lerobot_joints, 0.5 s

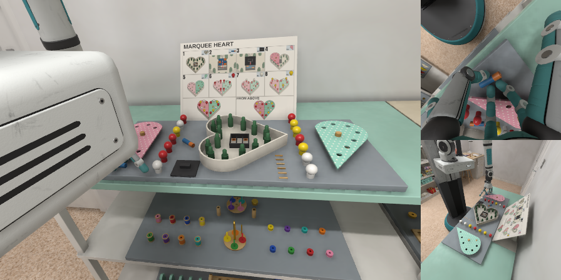R joints -41 47 124 -24 9 53, 365 243 835, 5 -5 -100, 98 20 4, 20, tips 0 -18 146, 113 -37 129, 11 15 146, -11 15 146, -112 -37 129. Torso joints 799. Base. Camera 58 -228 1179, 75 42 -52, 45 -89 -8
{"j1.pos": -40.8, "j2.pos": 46.7, "j3.pos": 124.1, "j4.pos": -23.7, "j5.pos": 9.5, "j6.pos": 52.5, "grip.pos": 13, "thumb_x.pos": 0.0, "thumb_y.pos": -17.8, "thumb_z.pos": 146.4, "index_x.pos": 112.8, "index_y.pos": -36.6, "index_z.pos": 129.0, "middle_x.pos": 10.7, "middle_y.pos": 14.5, "middle_z.pos": 146.3, "ring_x.pos": -10.6, "ring_y.pos": 14.8, "ring_z.pos": 146.3, "little_x.pos": -112.4, "little_y.pos": -36.8, "little_z.pos": 129.1, "t1.pos": 798.9, "forward.pos": 0.0, "left.pos": 0.0, "turn_left.pos": 0.0}

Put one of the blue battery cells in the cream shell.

{"j1.pos": -38.7, "j2.pos": 47.0, "j3.pos": 124.0, "j4.pos": 0.0, "j5.pos": 9.0, "j6.pos": 27.0, "grip.pos": 12, "thumb_x.pos": 0.0, "thumb_y.pos": -16.6, "thumb_z.pos": 146.3, "index_x.pos": 112.8, "index_y.pos": -36.5, "index_z.pos": 129.1, "middle_x.pos": 10.4, "middle_y.pos": 14.3, "middle_z.pos": 146.1, "ring_x.pos": -9.6, "ring_y.pos": 13.8, "ring_z.pos": 146.3, "little_x.pos": -112.7, "little_y.pos": -36.8, "little_z.pos": 128.8, "t1.pos": 798.9, "forward.pos": 0.0, "left.pos": 0.1, "turn_left.pos": 0.0}
